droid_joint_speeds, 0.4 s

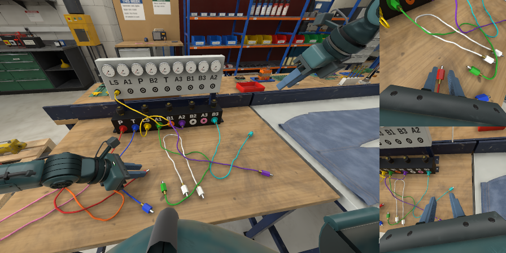R joints 116 77 -83 107 96 -89 16, 459 -372 301, 51 13 -85, 25 -97 1, 32. L joints 100 65 -123 132 60 -28 23, 391 128 38, 36 -58 -73, -84 -54 1, 26. Torso joints 331. Base. Camera 114 -12 450, 77 -11 -63, -15 -99 0

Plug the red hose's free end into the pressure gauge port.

[0.00, 0.00, 0.00, 0.00, 0.00, 0.00, 0.00, 0.71, -0.19, -0.02, 0.04, -0.06, -0.24, 0.04, 0.13, 0.76, 0.000, 0.000, 0.000, 0.000]
